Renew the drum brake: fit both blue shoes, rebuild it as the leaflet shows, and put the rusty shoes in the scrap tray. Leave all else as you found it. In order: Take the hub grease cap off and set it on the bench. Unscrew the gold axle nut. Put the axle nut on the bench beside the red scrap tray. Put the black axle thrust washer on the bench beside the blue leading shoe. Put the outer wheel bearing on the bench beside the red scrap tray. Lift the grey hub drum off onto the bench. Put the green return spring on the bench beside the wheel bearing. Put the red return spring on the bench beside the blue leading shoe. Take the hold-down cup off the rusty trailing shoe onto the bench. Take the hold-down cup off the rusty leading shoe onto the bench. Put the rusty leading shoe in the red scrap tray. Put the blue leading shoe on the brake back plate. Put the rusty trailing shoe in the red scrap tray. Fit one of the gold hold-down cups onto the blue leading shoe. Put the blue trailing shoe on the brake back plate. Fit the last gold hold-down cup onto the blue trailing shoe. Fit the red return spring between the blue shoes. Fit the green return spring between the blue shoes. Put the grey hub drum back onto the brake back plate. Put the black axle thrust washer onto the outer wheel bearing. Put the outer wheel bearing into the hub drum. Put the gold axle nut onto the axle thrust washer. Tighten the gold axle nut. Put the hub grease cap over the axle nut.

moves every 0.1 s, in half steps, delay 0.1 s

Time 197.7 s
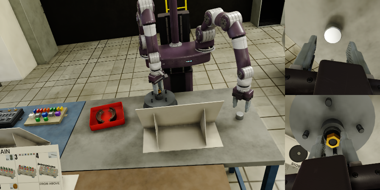C533 R497689546500600501562499578033e493567571 L610709506499600500433500574060e600593544

R498498502500392500500
R500498502500394500500
R500500502500394500500
R500500502500394500500
R498498502500394500500
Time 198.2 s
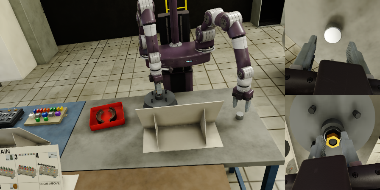C533 R497689546499600501467499594033e494567571 L610709507499600500433500574060e600593544

R498498502500394498500
R500498502500392498500
R500500502500392500500
R498500502500394500500
R498498504500394500500
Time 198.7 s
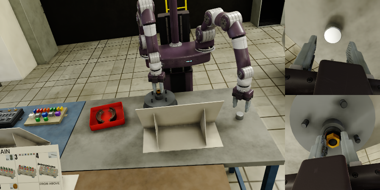C533 R497689546500600501403500523033e494567571 L610709507499600500433500574060e600593544

R500498504500392500500
R500498502500392500500
R498500502500394500500
R498500502500394500500
R500498502500394500500
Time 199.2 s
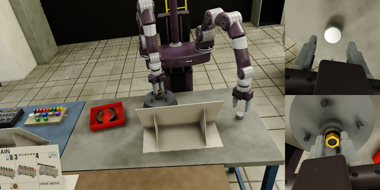C533 R497689546500600501429501430033e493567571 L610709507499600500433500574060e600593544

R500498502500394500500
R498498502500392500500
R498498502498392500500
R500498504498394500500
R500500504500394500500
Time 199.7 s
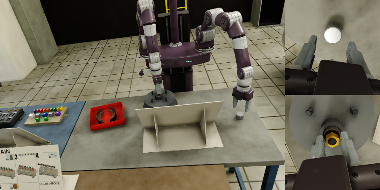C533 R497689546500600501522501402033e494567571 L610709507499600500433500574060e600593544

R500500502500394500500
R498498500500402500500
R498498502500438500500
hold
hold
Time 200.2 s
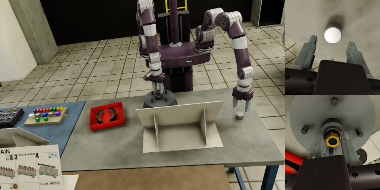C533 R497689546499600501584501446033e494567571 L610709506499600500433500574060e600593544

R500498502500500500467
hold
hold
hold
R498498502500508498500
R498500502500546500500
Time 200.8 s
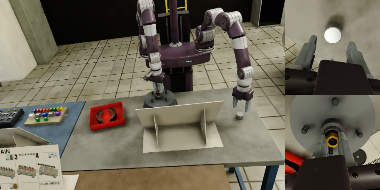C533 R497689546499600501584501446023e494567571 L610709507499600500433500574060e600593544

R498500502500586500500
R498500502500604500500
R498500502500606500500
R498500502500606500500
R498500502500606502500
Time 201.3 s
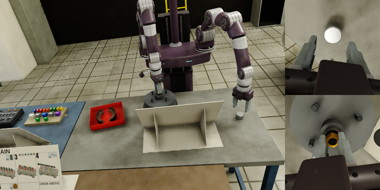C533 R497689546500600501526501404023e493567571 L610709507499600500433500574060e600593544

R498500502500606502500
R498500502500608500500
R498500502500608500500
R498500502500606502500
R498500502500606500500
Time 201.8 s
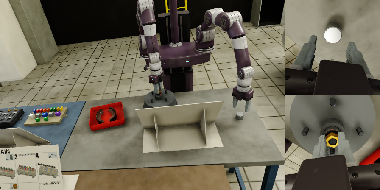C533 R497689546500600501432501426023e493567571 L610709507499600500433500574060e600593544

R498500502500606500500
R498500502500606502500
R498500502500606500500
R498500502500606500500
R498500502500608500500
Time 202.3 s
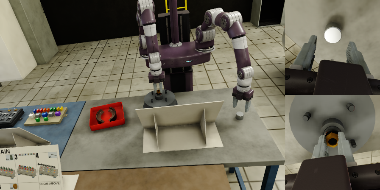C533 R497689546500600501401500517023e494567571 L610709507499600500433500574060e600593544

R498500502500608500500
R498500502500606500500
R498500502500606500500
R498500502500606500500
R498500502500606500500
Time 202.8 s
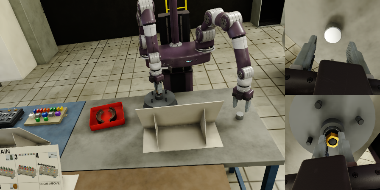C533 R497689546500600501462499593023e494567571 L610709507499600500433500574060e600593544

R498500502500606500500
R498500502502606500500
R498500502502608500500
R498500502500608500500
R498500502500598500500
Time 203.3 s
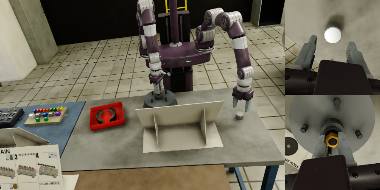C533 R497689546500600501558499581023e494567571 L610709507499600500433500574060e600593544

R498500502500562500500
hold
hold
hold
R498500502500500500510
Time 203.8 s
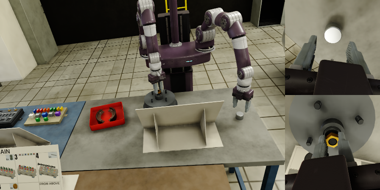C533 R497689546500600501589500546023e494567571 L610709507499600500433500574060e600593544

hold
hold
hold
R500498502500476500500
R500498504500434500500
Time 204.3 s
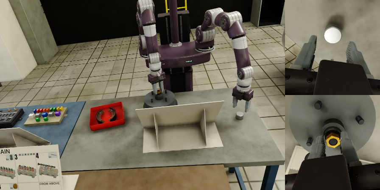C533 R497689546500600501588500547033e493567571 L610709506499600500433500574060e600593544

R500498502500404500500
R498498502500394500500
R498498502500392500500
R500498502500392500500
R500500502500394500500
